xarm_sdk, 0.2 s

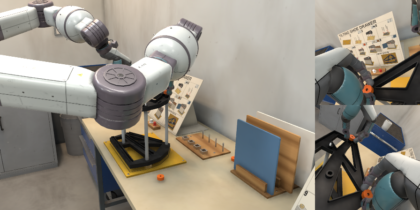R 810 -21 276, -1 -1 -100, 1 100 -1, 13, tips 20 42 152, 34 75 154, 8 76 153. L 679 157 277, 0 0 -100, -85 -52 0, 14, tips 23 -41 152, 34 -76 154, 8 -75 154. Base. Camera 330 -981 547, 40 87 -30, 91 -42 -1
right.set_servo_cartesian([809.7, -21.0, 275.8, -179.4, -0.3, 179.6])
right.set_gripper_position(94)
right.move_thumb(20.2, 41.8, 152.3)
right.move_index(34.3, 75.2, 154.4)
right.move_middle(8.0, 75.6, 153.4)
left.set_servo_cartesian([678.6, 157.4, 277.0, -179.9, 0.1, -58.6])
left.set_gripper_position(101)
left.move_thumb(23.2, -41.2, 152.3)
left.move_index(33.9, -76.0, 154.0)
left.move_middle(7.8, -75.3, 154.0)
base.move(0.0, 0.0, 0.0)

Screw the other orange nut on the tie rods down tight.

right.set_servo_cartesian([807.6, -19.9, 275.9, -179.8, 0.0, 156.5])
right.set_gripper_position(0)
right.move_thumb(24.2, 61.3, 145.8)
right.move_index(31.9, 62.9, 150.3)
right.move_middle(8.0, 67.1, 149.9)
left.set_servo_cartesian([677.3, 158.1, 277.0, -180.0, -0.2, -82.4])
left.set_gripper_position(3)
left.move_thumb(23.5, -65.6, 142.8)
left.move_index(31.9, -63.0, 149.4)
left.move_middle(7.9, -61.9, 148.0)
